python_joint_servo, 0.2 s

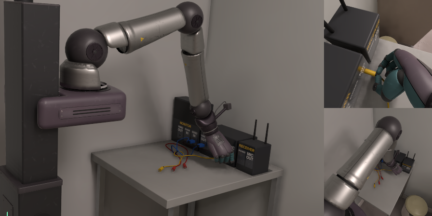R joints 4 73 11 83 88 -27 8, 652 -5 31, 48 33 -81, 0 -93 -38, 0, tips 16 37 105, 19 53 108, 7 45 63, -10 43 56, -22 42 51. Torso joints 830. Base. Camera -483 -1042 556, 60 77 -22, 79 -60 7
arm.servo_j([0.072, 1.272, 0.200, 1.449, 1.527, -0.467, 0.145])
arm.gripper.move(0.000)
arm.move_thumb(0.016, 0.037, 0.105)
arm.move_index(0.019, 0.053, 0.108)
arm.move_middle(0.007, 0.045, 0.063)
arm.move_ring(-0.010, 0.043, 0.056)
arm.move_little(-0.022, 0.042, 0.051)
torso.move(0.830)
base.move(0.000, 0.000, 0.000)

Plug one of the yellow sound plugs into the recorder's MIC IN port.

arm.servo_j([0.072, 1.277, 0.203, 1.433, 1.535, -0.468, 0.129])
arm.move_thumb(0.018, 0.045, 0.102)
arm.move_index(0.021, 0.044, 0.103)
arm.move_little(-0.021, 0.041, 0.051)
